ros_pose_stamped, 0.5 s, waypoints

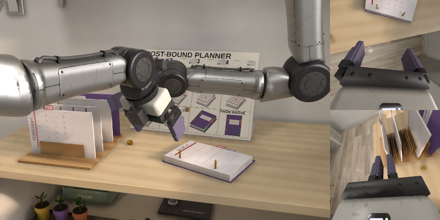R 253 117 937, 43 81 -40, 85 -52 -13, 13. L 60 45 926, 34 -40 -85, -77 -64 0, 94. Base. Camera -636 216 1184, 92 -25 -29, -26 -96 -1
right_pose: {position: {x: 0.2527, y: 0.1166, z: 0.9371}, orientation: {x: -0.746, y: -0.377, z: -0.448, w: 0.315}}
right_gripper: {position: 0.0129}
left_pose: {position: {x: 0.0601, y: 0.0450, z: 0.9265}, orientation: {x: 0.871, y: -0.407, z: 0.250, w: 0.115}}
left_gripper: {position: 0.0940}
base: {forward: 0.0000, left: 0.0000, turn_left: 0.000}

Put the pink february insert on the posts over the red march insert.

right_pose: {position: {x: 0.2893, y: 0.1875, z: 0.8825}, orientation: {x: -0.724, y: -0.422, z: -0.470, w: 0.277}}
left_pose: {position: {x: 0.0603, y: 0.0452, z: 0.9265}, orientation: {x: 0.871, y: -0.407, z: 0.250, w: 0.115}}
base: {forward: 0.0000, left: 0.0001, turn_left: 0.000}
